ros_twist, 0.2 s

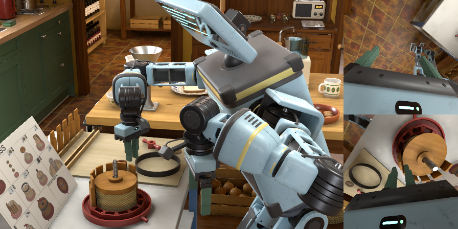R 405 -121 171, 0 0 -100, 77 64 0, 20. L 308 413 309, -1 0 -100, 0 -100 0, 110. Base. Camera 579 1468 944, -18 -91 -37, -98 19 0

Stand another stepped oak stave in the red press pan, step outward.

right_twist: {linear: {x: 0.000, y: 0.000, z: 0.000}, angular: {x: 0.00, y: 0.00, z: 0.00}}
right_gripper: {position: 0.020}
left_twist: {linear: {x: 0.000, y: 0.000, z: 0.000}, angular: {x: 0.00, y: 0.00, z: 0.00}}
left_gripper: {position: 0.110}
cmd_vel: {linear: {x: -0.061, y: -0.090}, angular: {z: 0.27}}
